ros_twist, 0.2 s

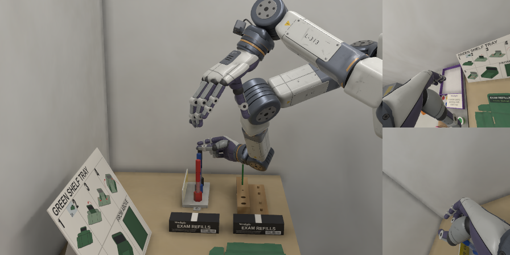R 394 -613 183, 88 -47 -9, -47 -88 2, 16, tips 15 25 124, 15 69 126, 7 43 74, -10 40 66, -21 39 59. L 625 -8 452, 0 0 -100, -100 0 0, 96, tips 15 12 123, 21 -106 124, 4 -106 125, -13 -107 122, -28 -104 102. Base. Camera 1090 915 718, -38 -88 -27, -92 40 0

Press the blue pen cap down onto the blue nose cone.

right_twist: {linear: {x: 0.005, y: -0.009, z: 0.006}, angular: {x: 0.00, y: 0.00, z: 0.09}}
right_gripper: {position: 0.016}
right_thumb: {thumb_x: 0.000, thumb_y: 0.000, thumb_z: 0.000}
right_index: {index_x: 0.000, index_y: 0.000, index_z: 0.000}
right_middle: {middle_x: 0.000, middle_y: 0.000, middle_z: 0.000}
right_ring: {ring_x: 0.000, ring_y: 0.000, ring_z: 0.000}
right_little: {little_x: 0.000, little_y: 0.000, little_z: 0.000}
left_twist: {linear: {x: 0.000, y: 0.000, z: 0.000}, angular: {x: 0.00, y: 0.00, z: 0.00}}
left_gripper: {position: 0.096}
left_thumb: {thumb_x: 0.000, thumb_y: 0.000, thumb_z: 0.000}
left_index: {index_x: 0.000, index_y: 0.000, index_z: 0.000}
left_middle: {middle_x: 0.000, middle_y: 0.000, middle_z: 0.000}
left_ring: {ring_x: 0.000, ring_y: 0.000, ring_z: 0.000}
left_little: {little_x: 0.000, little_y: 0.000, little_z: 0.000}
cmd_vel: {linear: {x: 0.000, y: 0.000}, angular: {z: 0.00}}
